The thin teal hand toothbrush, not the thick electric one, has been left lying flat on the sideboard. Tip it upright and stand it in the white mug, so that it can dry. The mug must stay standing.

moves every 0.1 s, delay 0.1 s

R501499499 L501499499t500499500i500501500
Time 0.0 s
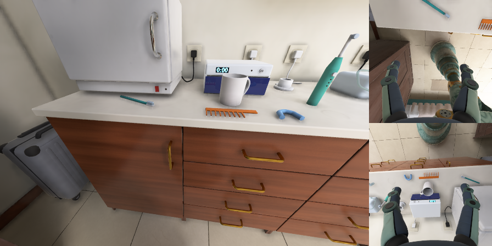C533 R527442305500600500401500512083t500451596i500549597e570414261 L447457327500600500599500488083t500550596i500451597e417428273

L504505501500502501500t500490500i500512500
R500500498 L508515503500504501500t500488500
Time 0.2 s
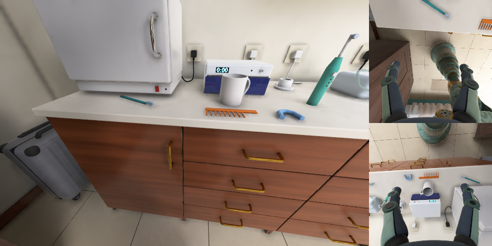C533 R527442305500600500401500512083t500451596i500549597e570414261 L448457328499600500599501487082t500547597i500454597e417429274

L510524506498512503500t500489500i500511500
L510530508497521506500t500492499i500510499
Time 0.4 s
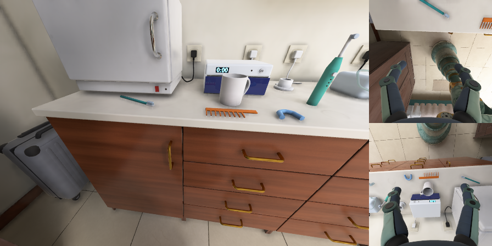C533 R527442305500600500401500512083t500451596i500549597e570414261 L449463329497600498598502480065t500538597i500462597e418430276

L509533509496528508500t500494500i500511500
L507534509496531509500t500495500i500511500
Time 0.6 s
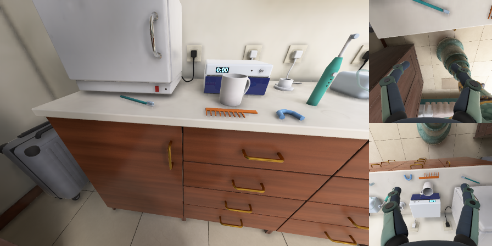C533 R527442305500600500401500512083t500451596i500549597e570414261 L451470331491600497591507460055t500534596i500468597e420432280

L506534508496533510500t500495500i500512500e513508516
L506534508496533510500t500494500i500511500e514508516
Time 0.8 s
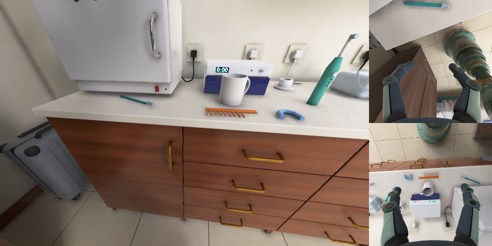C533 R527442305500600500401500512083t500451596i500549597e570414261 L452478333483598497578511439046t500531597i500475597e423434283

L506534508496533509500t500493500i500505500e511515517
L505534508495533509500t500492500i500504500e509520517
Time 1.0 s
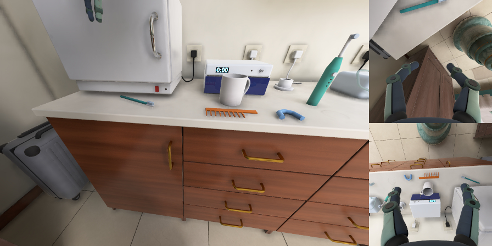C533 R527442305500600500401500512083t500451596i500549597e570414261 L453485336475597498560514421036t500527597i500480597e425437287

L505533509495532509500e512517516
L506533509496532509500t500495500
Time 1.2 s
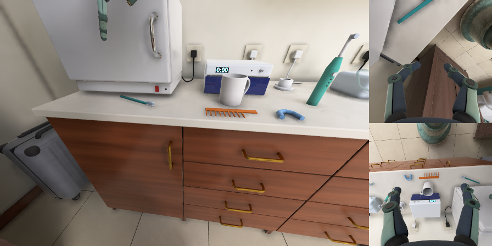C533 R527442305500600500401500512083t500451596i500549597e570414261 L454493338469595501538514409031t500523597i500481597e427440290

L506533509496533509500t500498499i500503499e511519514
L507533509496533509500t500490497i500515495e510521513
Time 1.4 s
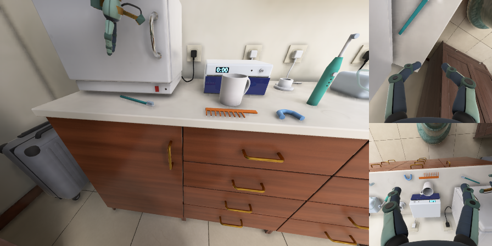C533 R527442305500600500401500512083t500450596i500549597e570414261 L455500340463593507513512402028t500521596i500482597e429444292

L508532510496532510500t500498500i500503500
L509531511496532510500t500491498i500511496
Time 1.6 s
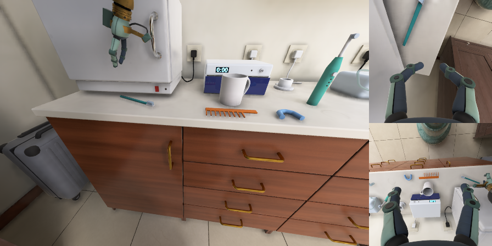C533 R527442305500600500401500512083t500451596i500549597e570414261 L457507343459590513488509401015t500516595i500490595e431448295

L513530513496530509500t500503501i500493502
L518529516496527507500e521523513
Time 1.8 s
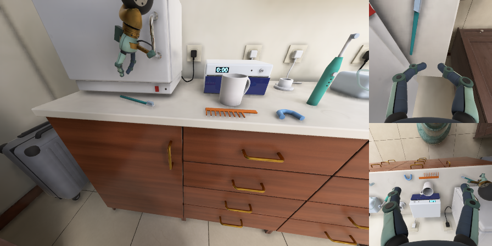C533 R527442305500600500401500512083t500451596i500549597e570414261 L459514346457588520466504406012t500514595i500491594e435451297

L520522515497519505500e522522512
L519511512499509502500t500502501e522516509
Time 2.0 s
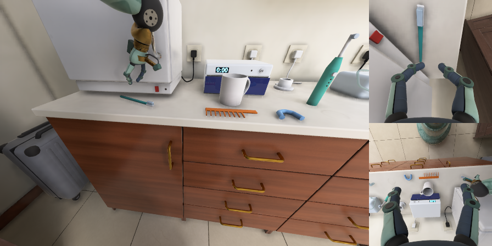C533 R527443305500600500401500512083t500451596i500549597e570414261 L464520350457587524451500413023t500518596i500484596e439456300

L514503508
Li500499500
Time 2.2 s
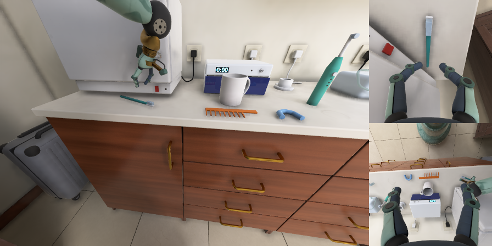C533 R527442305500600500401500512083t500450596i500549597e570414260 L467520352457587525449500414025t500518596i500483597e442458301

L501499499500500500500
hold
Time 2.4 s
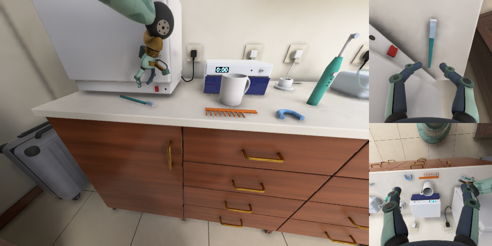C533 R527442305500600500401500512083t500451596i500549597e570414260 L467520352457587525449500414025t500518596i500483597e443458301

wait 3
L499497498
hold
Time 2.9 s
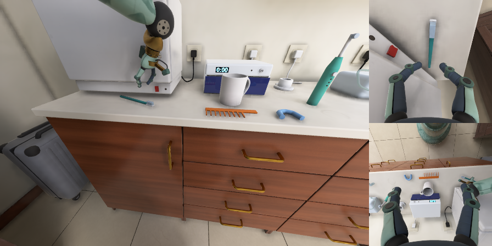C533 R527442305500600500401500512083t500450596i500549597e570414260 L467520352457587525449500414025t500518596i500483597e443458301

hold
L500501499
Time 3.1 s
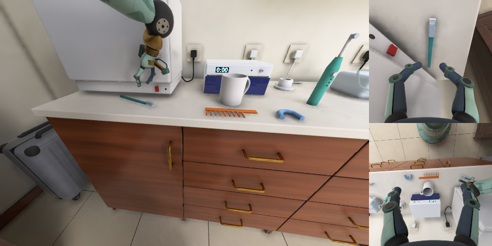C533 R527442305500600500401500512083t500450596i500549597e570414261 L467520352457587525449500414025t500518596i500483597e443458301

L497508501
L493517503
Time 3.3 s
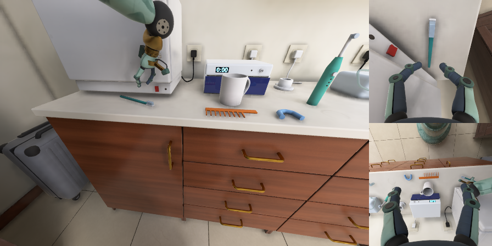C533 R527442305500600500401500512083t500451596i500549597e570414261 L467522352457587525449500414025t500518596i500483597e443459301

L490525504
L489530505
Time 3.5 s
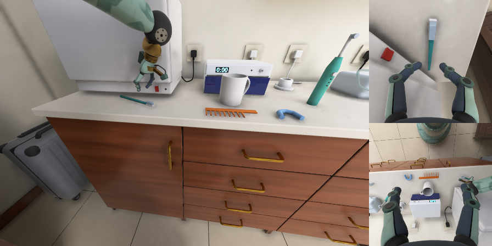C533 R527442305500600500401500512083t500451596i500549597e570414261 L465527353457587525449500414025t500518596i500483597e443462302

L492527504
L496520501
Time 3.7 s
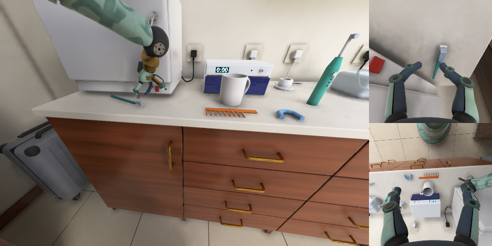C533 R527442305500600500401500512083t500451596i500549597e570414260 L463533355457587525449500414025t500518596i500483597e443466302

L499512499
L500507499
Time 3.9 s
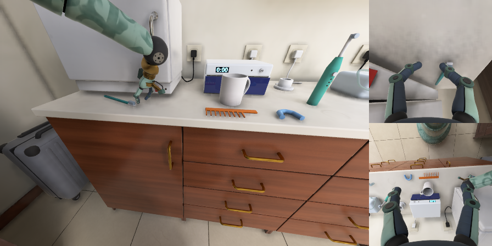C533 R527442305500600500401500512083t500451596i500549597e570414260 L462536355457587525449500414025t500518596i500483597e444468302

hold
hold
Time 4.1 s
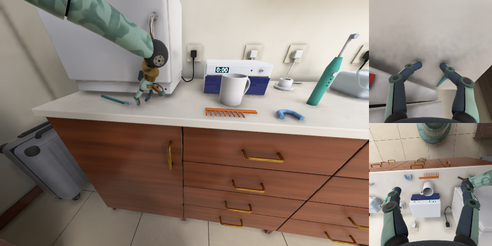C533 R527442305500600500401500512083t500451596i500549597e570414261 L462537355457587525449500414025t500519596i500483596e444469302

Lt500499500
Li500499501
L499499498
L499488497
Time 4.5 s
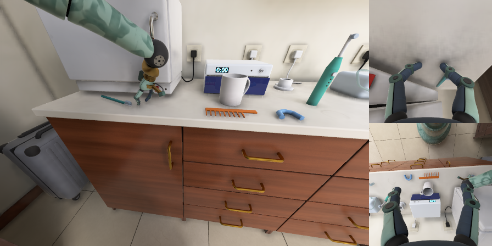C533 R527442305500600500401500512083t500450596i500549597e570414261 L462537355457587525449500414025t500519596i500483596e444469302

L495476496e492482498
L478475490e478480494
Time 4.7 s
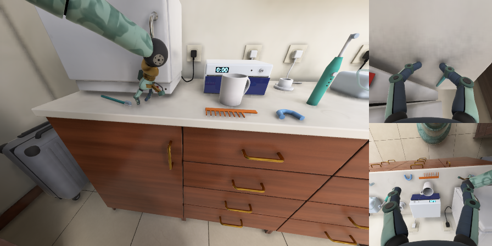C533 R527442305500600500401500512083t500451596i500549597e570414260 L462534354457587525449500414025t500518596i500482597e442465301

L461482488e462491487
L454494498
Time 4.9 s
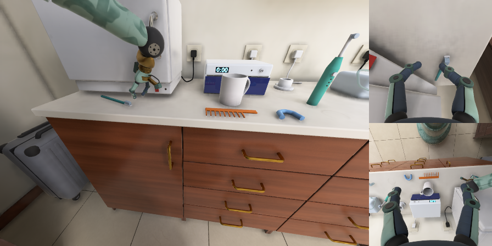C533 R527443305500600500401500512083t500450596i500549597e570414260 L456529352457587525449500414025t500518596i500482597e434462299

L457505511
L472516513
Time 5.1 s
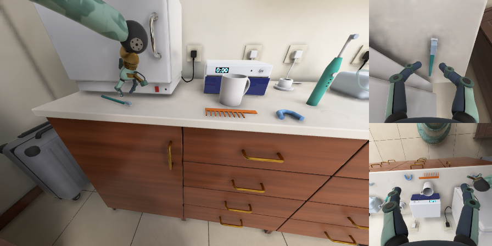C533 R527443305500600500401500512083t500450596i500549597e570414261 L446529353457587525449500414025t500518596i500482597e429464297

L489521507
L498517502
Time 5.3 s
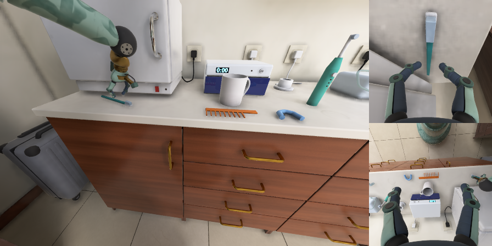C533 R527443305500600500401500512083t500450596i500549597e570414261 L441533356457587525449500414025t500518596i500482597e430467297

L501510500
hold
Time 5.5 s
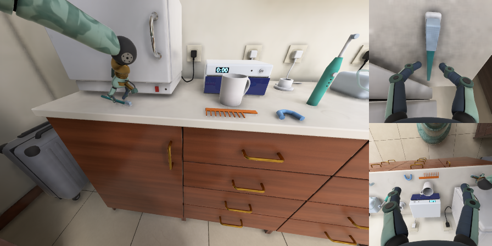C533 R527443305500600500401500512083t500450596i500549597e570414260 L441536356457587525449500414025t500518596i500482597e431469297

hold
L500500498
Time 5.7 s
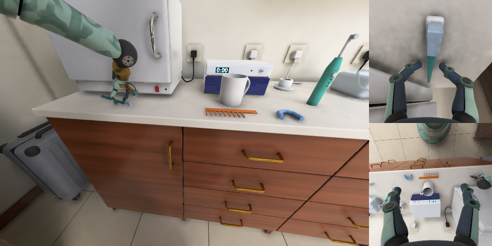C533 R527443305500600500401500512083t500450596i500549597e570414261 L441537357457587525449500414025t500518596i500482597e431469297

hold
Lt500495500i500506500
hold
Lt500495500
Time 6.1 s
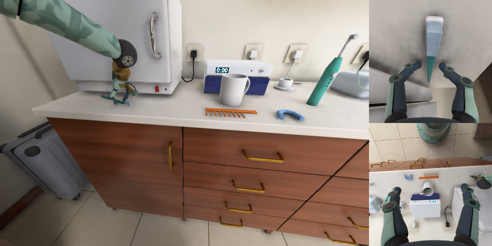C533 R527443305500600500401500512083t500450596i500549597e570414261 L441537357457587526449500414022t500516596i500483597e431469297

Lt500495500i500506499
Lt500495500i500506499
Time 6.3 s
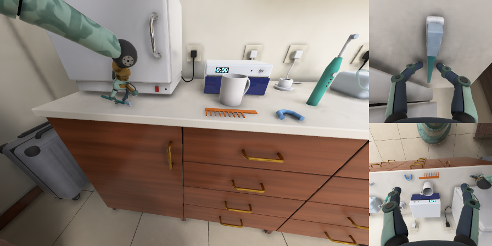C533 R527443305500600500401500512083t500450596i500549597e570414261 L441537357457587526449500414017t500513596i500485597e431469297

Lt500495500i500506500
Lt500495500i500505500
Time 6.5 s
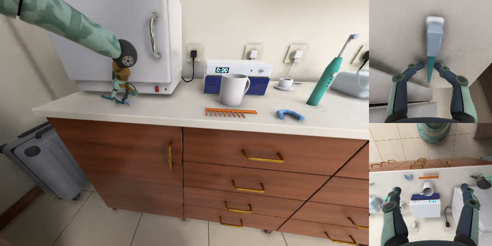C533 R527443305500600500401500512083t500450596i500549597e570414261 L441537356457587525449500414011t500510596i500489597e431469297

Lt500495500i500505500
Lt500493497i500511496
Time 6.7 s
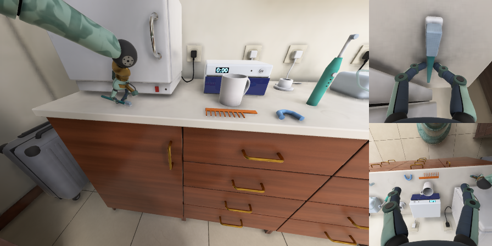C533 R527443305500600500401500512083t500450596i500549597e570414261 L441537356457587525449500414008t500509597i500490597e431469297

Lt500479486i500529479
Lt500470473i500537458
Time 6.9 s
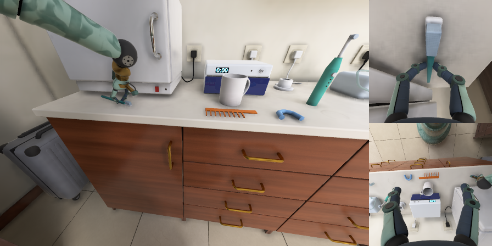C533 R527443305500600500401500512083t500450596i500549597e570414261 L441537357457587525449500414005t500507596i500491597e431469297

Lt500469470i500538452
hold
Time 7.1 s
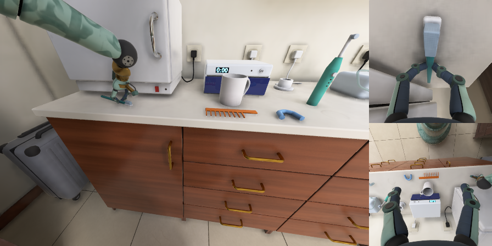C533 R527443305500600500401500512083t500450596i500549597e570414261 L441537356457587525449500414003t500506595i500492596e431469297

Lt500473476i500537459
Lt500474478i500537461
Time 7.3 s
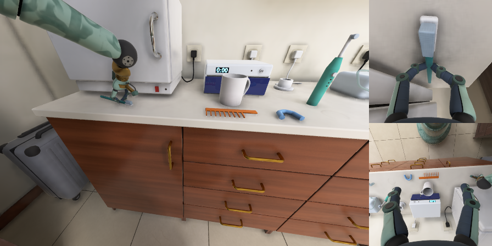C533 R527443305500600500401500512083t500450596i500549597e570414261 L441537356457587525449500414003t500505595i500491596e431469297

Lt500479486i500534472
Lt500485492i500527482
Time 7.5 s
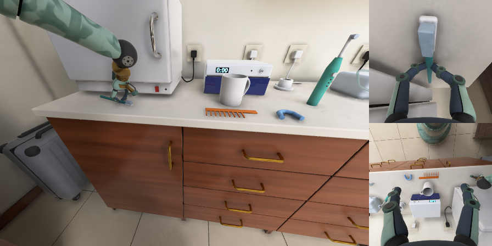C533 R527443305500600500401500512083t500450596i500549597e570414261 L441537356457587525449500414003t500505595i500491596e431469297

L502498498t500484491i500528481
L507493492i500527482
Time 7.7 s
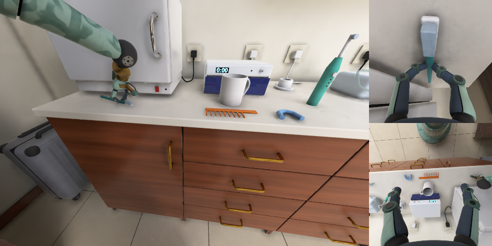C533 R527443305500600500401500512083t500450596i500549597e570414261 L441537356457587525449500414004t500507596i500492596e431469297

L513486484t500484490i500526483
L522478478
